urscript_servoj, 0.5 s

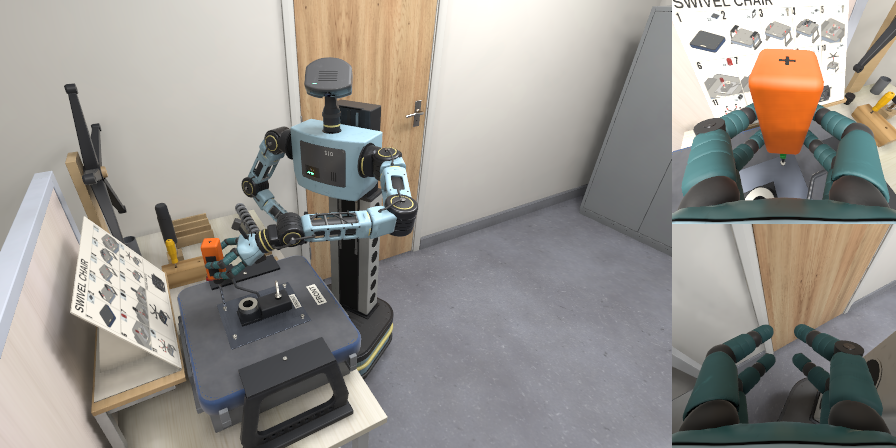R joints 4 40 -87 105 -121 105 142, -61 -221 654, -80 -41 -43, -46 89 0, 21, tips 18 -19 131, 19 18 131, -19 18 131, -19 -18 131. L joints 80 40 -79 85 94 -28 78, 667 46 1027, 59 -70 -40, -76 -65 1, 35, tips 18 27 130, 19 -24 130, -19 -25 130, -19 26 131. Torso joints 643. Base. Camera 1149 760 1635, -70 -48 -52, -56 83 -2
servoj([0.0721, 0.7023, -1.5211, 1.8266, -2.1198, 1.8246, 2.4818]) # right
rq_move(208) # right
set_thumb([0.018, -0.019, 0.131]) # right
set_index([0.019, 0.018, 0.131]) # right
set_middle([-0.019, 0.018, 0.131]) # right
set_ring([-0.019, -0.018, 0.131]) # right
servoj([1.4020, 0.6942, -1.3756, 1.4750, 1.6398, -0.4942, 1.3534]) # left
rq_move(175) # left
set_thumb([0.018, 0.027, 0.130]) # left
set_index([0.019, -0.024, 0.130]) # left
set_middle([-0.019, -0.025, 0.130]) # left
set_ring([-0.019, 0.026, 0.131]) # left
set_torso([0.643])
set_base([0.000, 0.000, 0.0000])

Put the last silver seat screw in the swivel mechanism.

rq_move(207) # right
set_index([0.019, 0.018, 0.132]) # right
set_ring([-0.019, -0.019, 0.131]) # right
servoj([1.3782, 0.6930, -1.3752, 1.4700, 1.6399, -0.4788, 1.3345]) # left
rq_move(209) # left
set_thumb([0.019, -0.001, 0.118]) # left
set_index([0.021, 0.015, 0.109]) # left
set_middle([-0.017, 0.016, 0.106]) # left
set_ring([-0.017, -0.013, 0.112]) # left
